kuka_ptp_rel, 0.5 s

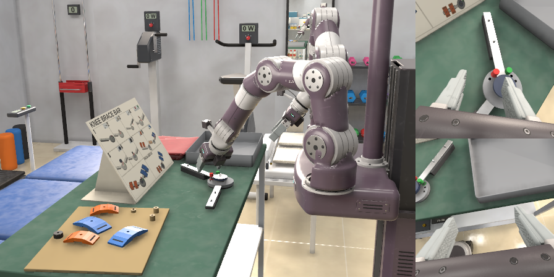R joints 79 5 29 126 78 40 30, 250 -443 134, 64 0 -77, 0 -100 0, 94. L joints -38 7 73 61 106 13 61, 447 -173 84, 39 -57 -72, -82 -57 1, 59. Torso joints 678. Base. Camera 89 1379 614, 22 -94 -26, -98 -22 -2

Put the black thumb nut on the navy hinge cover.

R: PTP_REL {A1 0.03, A2 0.09, A3 -0.01, A4 -0.07, A5 -0.04, A6 0.02, A7 0.02}
L: PTP_REL {A1 13.76, A2 0.28, A3 -2.53, A4 2.56, A5 -3.43, A6 2.29, A7 0.00}
L: GRIP(48.9)
